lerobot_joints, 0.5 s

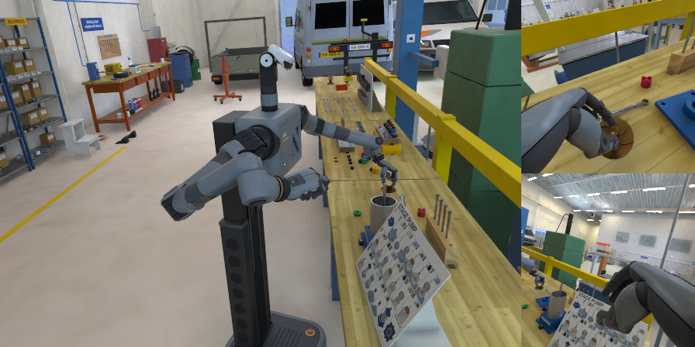R joints -38 56 65 121 143 -79 -26, 332 -381 473, 11 66 -74, 71 47 52, 24, tips 17 26 124, 25 67 125, 6 67 125, -13 40 66. L joints -7 67 -5 66 112 -47 -25, 432 603 73, 2 -44 -90, -98 -19 7, 7, tips 17 -30 123, 25 -62 125, 6 -45 63, -14 -43 56. Torso joints 802. Base. Camera 622 -1302 933, -40 83 -38, 91 41 -7
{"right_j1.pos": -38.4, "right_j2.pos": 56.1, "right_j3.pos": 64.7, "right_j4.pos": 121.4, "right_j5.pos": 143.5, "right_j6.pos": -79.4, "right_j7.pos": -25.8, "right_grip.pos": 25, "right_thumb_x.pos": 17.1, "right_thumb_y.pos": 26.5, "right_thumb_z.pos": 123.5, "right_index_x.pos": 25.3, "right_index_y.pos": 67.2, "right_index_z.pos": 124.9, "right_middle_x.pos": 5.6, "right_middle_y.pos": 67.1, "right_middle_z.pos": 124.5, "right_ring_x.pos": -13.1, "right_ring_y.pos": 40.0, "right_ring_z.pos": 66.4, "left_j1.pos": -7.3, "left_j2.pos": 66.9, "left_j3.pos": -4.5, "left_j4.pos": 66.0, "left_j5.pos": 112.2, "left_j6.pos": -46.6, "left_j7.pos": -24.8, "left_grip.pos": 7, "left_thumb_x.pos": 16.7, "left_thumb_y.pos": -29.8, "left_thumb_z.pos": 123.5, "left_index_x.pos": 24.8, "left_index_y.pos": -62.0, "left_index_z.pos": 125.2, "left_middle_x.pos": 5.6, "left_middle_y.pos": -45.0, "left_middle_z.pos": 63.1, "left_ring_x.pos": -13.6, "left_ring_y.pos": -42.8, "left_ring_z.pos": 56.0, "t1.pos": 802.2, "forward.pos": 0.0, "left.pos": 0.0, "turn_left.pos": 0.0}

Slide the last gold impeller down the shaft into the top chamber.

{"right_j1.pos": -38.4, "right_j2.pos": 56.0, "right_j3.pos": 64.7, "right_j4.pos": 121.5, "right_j5.pos": 143.5, "right_j6.pos": -79.4, "right_j7.pos": -25.9, "right_grip.pos": 25, "right_thumb_x.pos": 17.1, "right_thumb_y.pos": 26.4, "right_thumb_z.pos": 123.5, "right_index_x.pos": 25.1, "right_index_y.pos": 68.0, "right_index_z.pos": 124.8, "right_middle_x.pos": 5.6, "right_middle_y.pos": 67.7, "right_middle_z.pos": 124.5, "right_ring_x.pos": -13.1, "right_ring_y.pos": 40.0, "right_ring_z.pos": 66.5, "left_j1.pos": -13.9, "left_j2.pos": 75.5, "left_j3.pos": -3.6, "left_j4.pos": 88.2, "left_j5.pos": 111.3, "left_j6.pos": -45.2, "left_j7.pos": -16.5, "left_grip.pos": 0, "left_thumb_x.pos": 18.9, "left_thumb_y.pos": -37.9, "left_thumb_z.pos": 121.5, "left_index_x.pos": 24.0, "left_index_y.pos": -53.6, "left_index_z.pos": 122.7, "left_middle_x.pos": 5.6, "left_middle_y.pos": -45.0, "left_middle_z.pos": 63.0, "left_ring_x.pos": -13.4, "left_ring_y.pos": -42.4, "left_ring_z.pos": 56.4, "t1.pos": 803.0, "forward.pos": -0.2, "left.pos": 0.0, "turn_left.pos": 0.0}
